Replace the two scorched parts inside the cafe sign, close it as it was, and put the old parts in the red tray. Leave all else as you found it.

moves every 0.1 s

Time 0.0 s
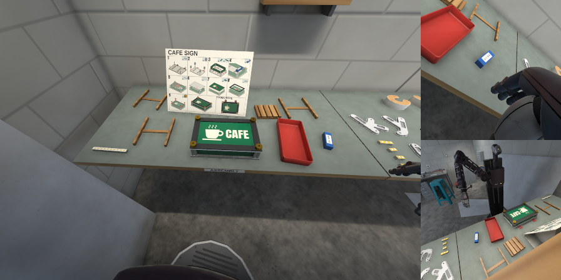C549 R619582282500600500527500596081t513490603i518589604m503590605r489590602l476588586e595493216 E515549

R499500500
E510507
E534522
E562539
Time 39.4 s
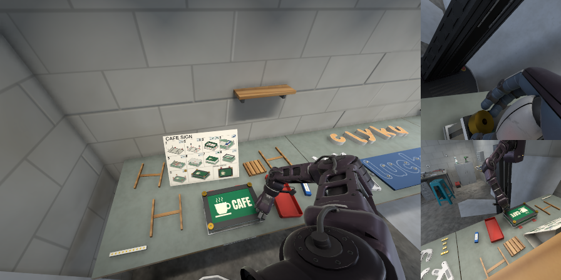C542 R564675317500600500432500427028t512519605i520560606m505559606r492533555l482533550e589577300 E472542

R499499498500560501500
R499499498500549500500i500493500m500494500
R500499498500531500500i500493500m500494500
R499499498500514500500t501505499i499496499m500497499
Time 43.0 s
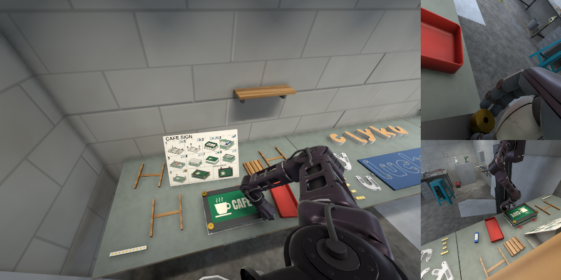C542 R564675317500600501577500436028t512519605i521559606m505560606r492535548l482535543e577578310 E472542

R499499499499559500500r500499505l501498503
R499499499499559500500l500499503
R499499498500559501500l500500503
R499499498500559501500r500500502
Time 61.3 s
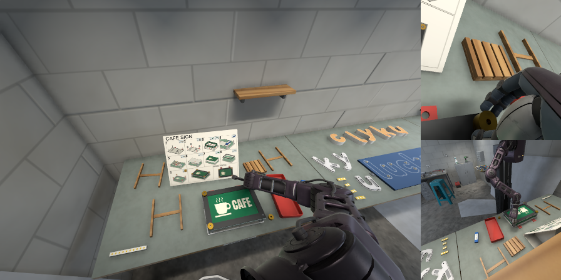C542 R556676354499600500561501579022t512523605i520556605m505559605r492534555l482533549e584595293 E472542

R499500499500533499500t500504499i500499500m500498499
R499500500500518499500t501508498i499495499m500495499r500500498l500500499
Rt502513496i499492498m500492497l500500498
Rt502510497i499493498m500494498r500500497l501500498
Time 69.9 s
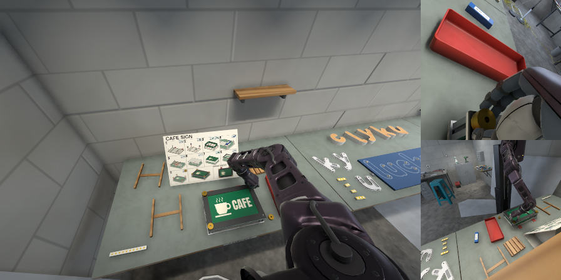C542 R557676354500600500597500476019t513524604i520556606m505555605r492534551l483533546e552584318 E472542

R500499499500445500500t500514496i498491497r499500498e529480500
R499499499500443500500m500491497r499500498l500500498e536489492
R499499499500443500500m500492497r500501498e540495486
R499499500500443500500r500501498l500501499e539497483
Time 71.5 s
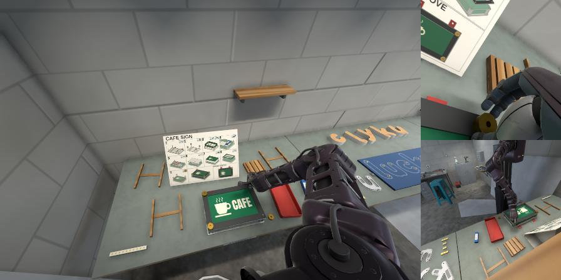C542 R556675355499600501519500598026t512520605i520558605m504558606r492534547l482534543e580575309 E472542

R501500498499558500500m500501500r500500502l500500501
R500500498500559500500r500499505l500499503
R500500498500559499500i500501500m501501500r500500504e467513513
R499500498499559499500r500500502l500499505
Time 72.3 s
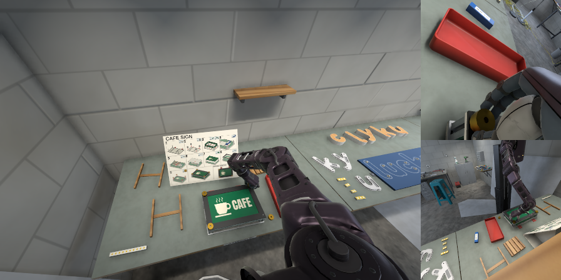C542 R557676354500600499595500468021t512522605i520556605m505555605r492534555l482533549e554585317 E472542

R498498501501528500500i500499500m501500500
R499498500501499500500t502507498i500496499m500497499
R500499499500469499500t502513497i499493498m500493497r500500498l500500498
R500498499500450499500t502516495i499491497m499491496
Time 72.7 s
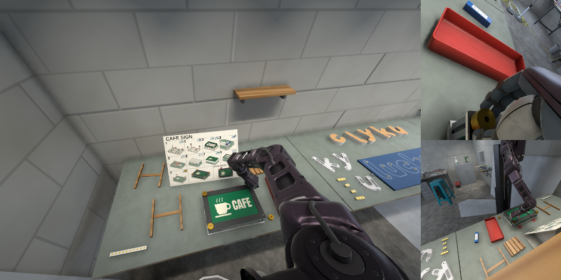C542 R557676354500600500597500474020t512524605i520556606m505555605r492534554l482533549e552584318 E472542

R500499499500444500500r500500497
R500499499500443501500i499491497l501500498e536487494
R499499499500443501500r500500498e540494487
R499498501501443500500r500500498l500500498
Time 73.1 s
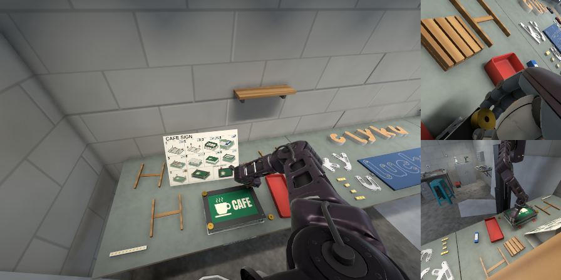C542 R557676354500600499589501545019t512524604i520556605m504555605r492534552l483533547e566578316 E472542

R498498501501443500500
R498498501501443500500r500500498l500500498
R497498500500443500500e533493481
R497498500501445500500r500500498l500501498
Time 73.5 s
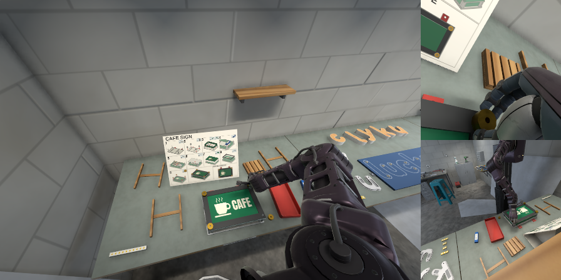C542 R556676354500600500516500599019t512524604i520555605m504555605r492534549l482533545e579575309 E472542

R497498501501447501500
R498498500500457501500t501508498i499496499m500496499
R498498499500473500500t500501500i500501500m500501500r500500501l500499501
R497498499500497500500t500498500i500503500m500502500l500499501
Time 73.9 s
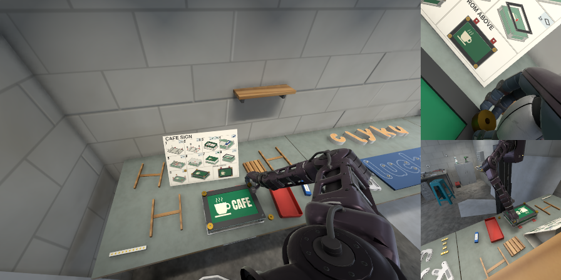C542 R556675354500600500466500594020t511523605i520555605m504555605r492533548l482534544e585575304 E472542

R497498500500523500500t500497500i500504500m500503500
R498499500500543500500i500503500e486499512
R500500499500554500500i500501500
R501501499500558499500t501499500
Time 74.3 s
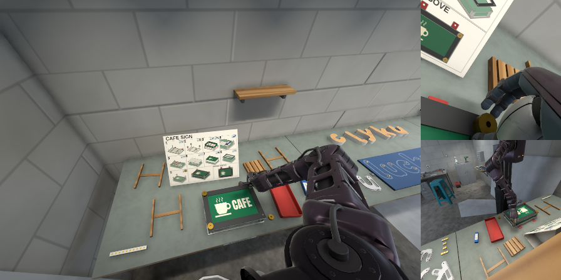C542 R556675355499600501527500596026t511520605i520559605m504558605r492533549l482533545e581575308 E472542

R502501498499559499500r500500503l500500502e473511514
R501500498499559499500m501501500l500500503
R500499498500559499500t501500500r500499503
R500500497500560499500r500500502
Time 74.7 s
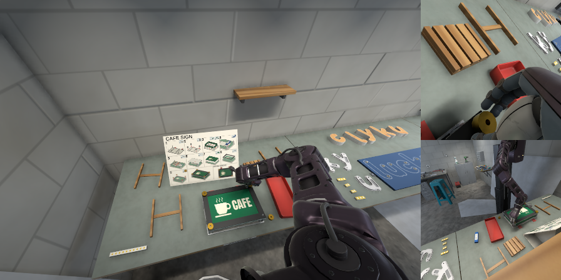C542 R557675355499600501590500544027t512519605i520559605m505559605r492533553l482533547e570580313 E472542

R500500497499560499500r499501503l501500503e466515509
R499501497499559500500t500506500i500496501m500495500e460510511
R499500498499559499500e454508510
R499498499500548499500t500506500i500496500m500495500r500500501l500500501
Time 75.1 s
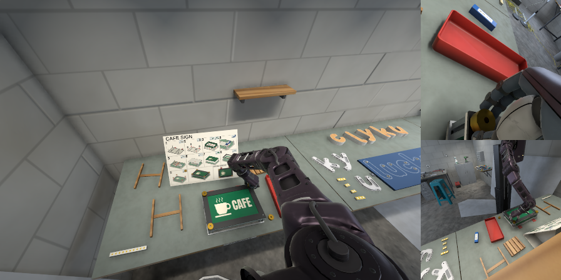C542 R557676354500600500593500462021t512522605i520556606m505556605r491534555l482533550e554585317 E472542

R498497500500530500500t501500500i500495500m500495500e474508502
R499499498500514500500t501504499i499495499m500497499
R499498499500505500500t502510497i498493498m500495497r500500498l500500498
Rt502517495i498491497m500492496
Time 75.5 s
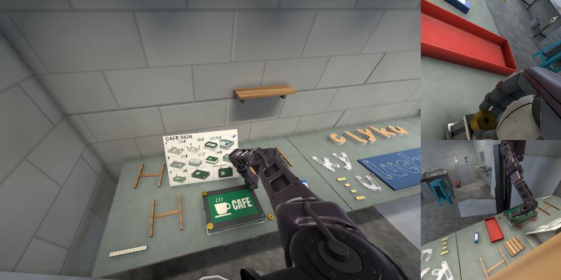C542 R556675354500600500583500444020t512523605i520556606m505555605r492534555l482533549e547588317 E472542

Rr500500497l501500498
Rl501500498
R499498499501487500500i498490497r500500498
R499498499501465500500r500500498l500500498
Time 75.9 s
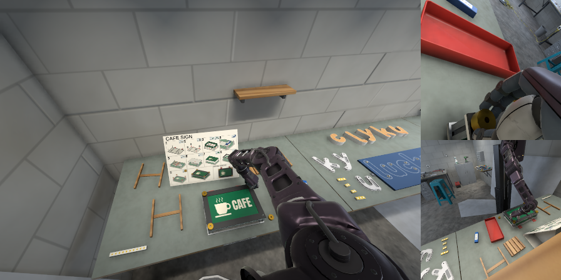C542 R557675354500600500590500456019t513524604i520556606m505555605r492534552l483533547e549586318 E472542

R500498499500450500500r500500498l500500498
R500499498500444500500
R499499498500443500500r500500498l500501498e535488493
R499499499500444500500e540495486
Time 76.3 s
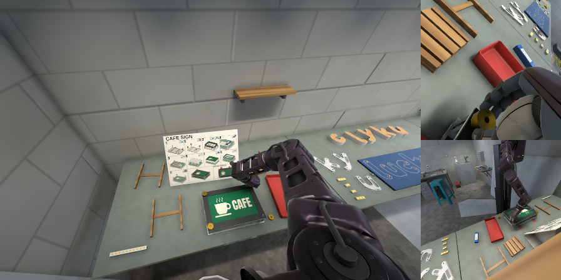C542 R557676354500600500597500525019t513524604i520555606m505555605r492533550l482533545e562578317 E472542

R499498499500443500500
R499498500501442500500t500515496r500501498l500501499
R498499500501443501500e534493482
R498498500500444500500
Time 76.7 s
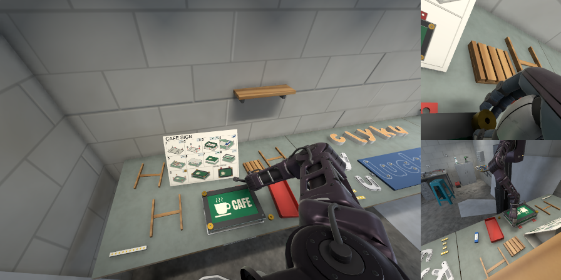C542 R556676354500600500546500589019t512524605i520555606m505555605r492534548l482535544e576576311 E472542

R498498500501445500500
R498498500501446501500
R498498499500457500500t501508498i500496499m500496499
R499499499500473500500t501501500i500501500m500501500
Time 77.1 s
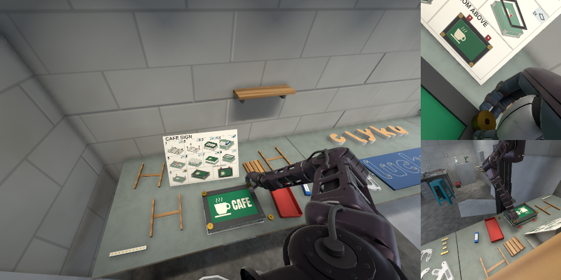C542 R556676354500600500473500596019t511523605i520554606m505555605r492534548l482535544e584574305 E472542

R498499499500497501500t500498500i500503500m500502500
R498498499500524501500t500496500i500505500m500505500
R498499500500543500500i500504500e486497513
R499500500500554499500m500502500
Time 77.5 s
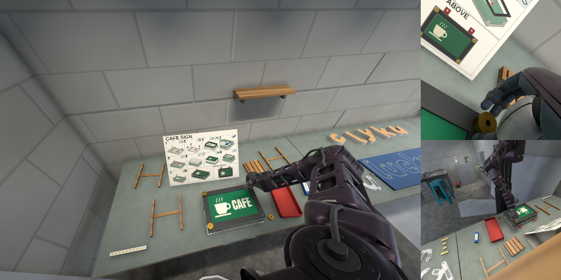C542 R556675355499600501507500600028t511519605i520559606m505559605r492534548l482535544e583574307 E472542

R500500500500558499500t501499500r500500502l500499502
R501500498499558499500t501500500r500499505l501498503e474511513
R501500497499559499500l500499504
R500500498500559499500i500499500
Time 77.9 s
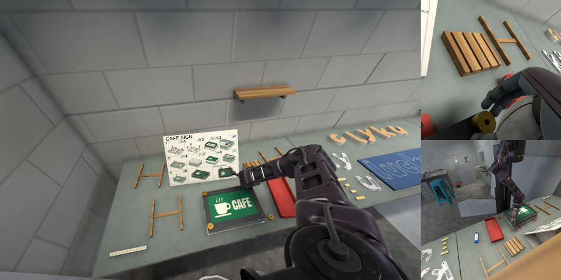C542 R556675354499600500579500561028t512519605i520560606m505559605r492533552l482533547e573578312 E472542

R499500498500559499500r500500502l500500503e468515510
R499500498499559500500r500500502l500500501
R499499498499558500500t500507500i500493500m500495500r500500503l501500502e463511510
R500500497499558499500e456508510
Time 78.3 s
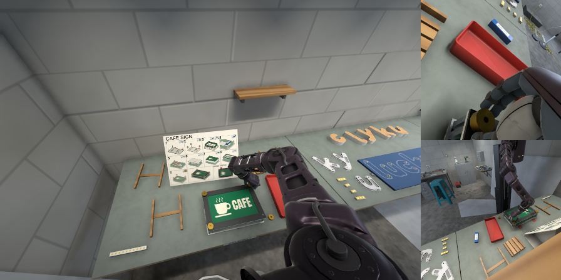C542 R557676354499600500600501491026t512520605i520558606m505559605r492533554l482533549e560584316 E472542

R498498500500548499500i500493500m500495500e459509507
R498498501501531500500t501501499i499499499m500494500
R499498500500502500500t502505499i499494499m500497499e494498502
R500499498500470500500t502511497i498491497m500494497r500501498l500500499
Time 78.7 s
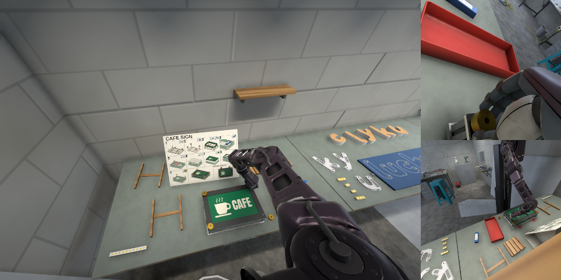C542 R557675354500600500587500450021t512522605i520556606m505556607r492533556l483533550e549586318 E472542

R499499498500450500500t502517496i498489497m500492496r500500497l500500498
R499499498500442500500t502518495i498489497e534481498
R499499498500442500500t501518495m500492497r500500498l500500498e538490491
R499499499500443500500r500500498l500500498e540494486
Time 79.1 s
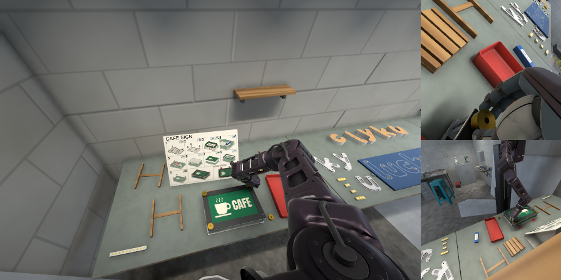C542 R557675354500600500594500535019t512524605i520555606m505555606r492534553l482533547e562579317 E472542

R499499499500443500500t501517495r500500498
R498498499500442500500
R498499499500443501500t501517495r500500498l500501498e535493482
R498499500500443501500
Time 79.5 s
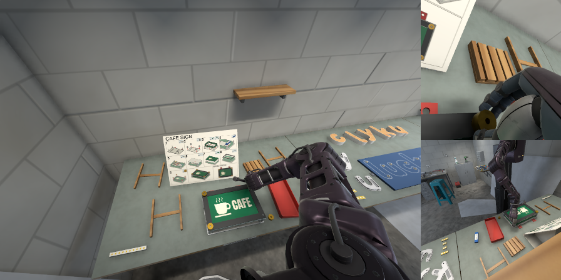C542 R556675354500600499546500589018t511524605i520554606m505555606r492533551l482534546e576575311 E472542

R499498499501444500500
R498498500501447500500m500491496r500501498l500501498
R499499499500458500500t501509498i499495498m500495498r500500499l500500499
R499499499500474500500t500501500i500501500m500501500r500500501l500500501
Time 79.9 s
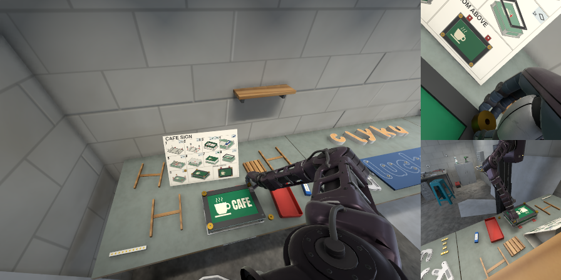C542 R556675354500600500469500595019t510523605i520554606m505555606r492534549l482535544e585574305 E472542

R498499499500497501500t500498500i500503500m500503500
R498498500500523501500t500496500i500504500m500504500r500500501e493497507
R498499500500542500500t501495500i500507500m500505500r500500502l500500501
R500499500500553499500t502497499i500504499l500500501
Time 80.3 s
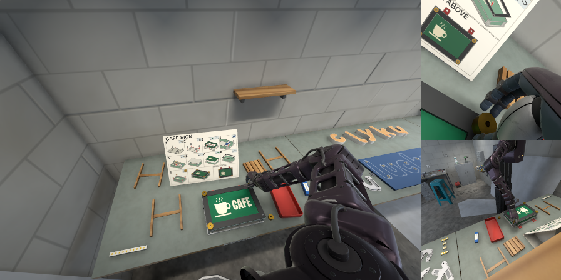C542 R556675354499600500506500600029t510519605i520560606m505560606r492534551l482534546e583574307 E472542

R501500499500557499500t502499499m500500499e477508514
R500500498500559499500t502501499i500499499r500500502l501498503
R500500498500559499500t501501500m500498500r500500503l501498504
R500500498499560500500l500499502e469514512
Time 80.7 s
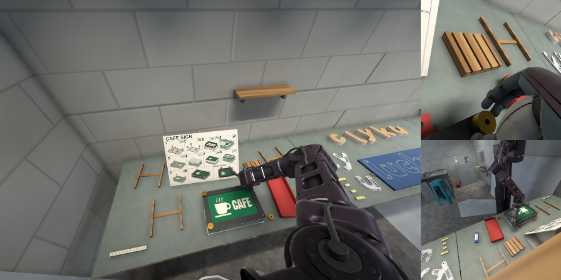C542 R557675354499600501579500562028t512519604i520560605m505559605r492533554l482533549e573578312 E472542

R500500499499560500500l500500501
R499499499499559499500r499500501l500500501
R499500496499558499500t500505500i500496500m500494500e462512510
R499500496499558499500e455508511
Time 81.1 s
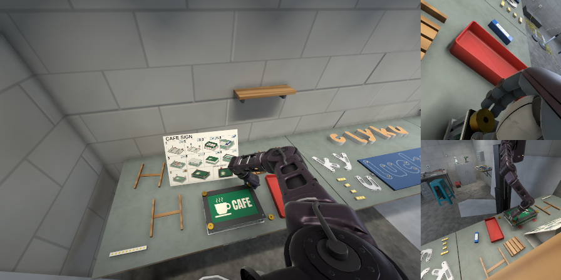C542 R557676354499600499600500492026t512520604i520559605m505558606r491533555l482533550e559584316 E472542

R498498500500549499500t500505500i500496500m500494499e460509505
R498497501501530500500t501500500i500496500m500494500
R499498499500514500500t501503499i499498499m500496498
R500499499500505500500t502508498i499496499m500493497r500501498l500500498
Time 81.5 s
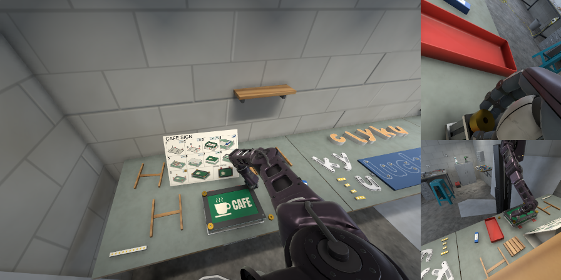C542 R556675354500600500583500444021t512522604i520556605m505554606r491533555l482533550e548587317 E472542

Rt502515496i498494499m500492496r500500497
Rt502515496i499494499l501500498
Rt501513497r500500498l501501498
Rt501509497i499495498m500493497r500500498
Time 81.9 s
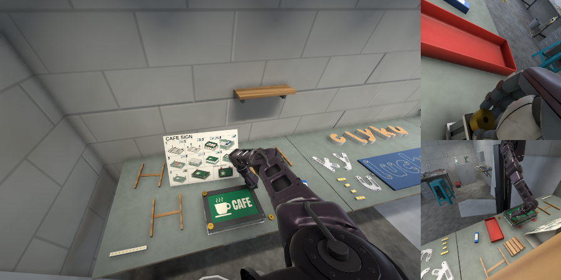C542 R557675354500600500583500444019t512523604i520556605m505554606r491534552l482533547e548588317 E472542

R499499499500496500500r500500498l500500498
R499499500500477500500t501509498r500500498l500500498e514485503
R500499500500456500500t501510498r500500498
R500499499500445500500t501511498i499494499m500492497r500501498l500501498
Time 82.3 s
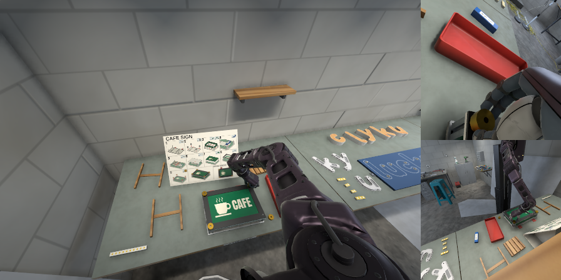C542 R557675354500600500599500483020t512523604i520556605m505554605r492534550l482533545e553583319 E472542

R499499499500443500500t502514497i499493499m500491497r500501498e534484496
R499500499500443501500t502514496l500501498e538492490
R499500500500443501500t501514496r500501498e541496484
R498500500501443500500l500501499
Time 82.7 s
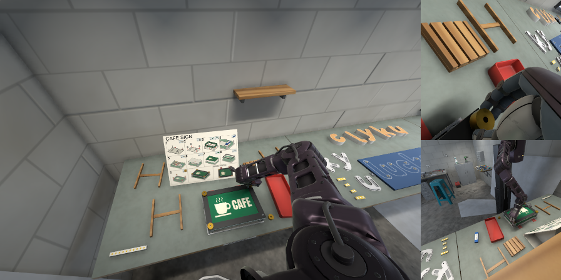C542 R557675354500600499585500553019t513524604i520556605m505554606r492535548l482534543e568578315 E472542

R498500501501443500500m500491496r500501499
R497500501500443501500
R497500500500444501500
R497500500501445500500
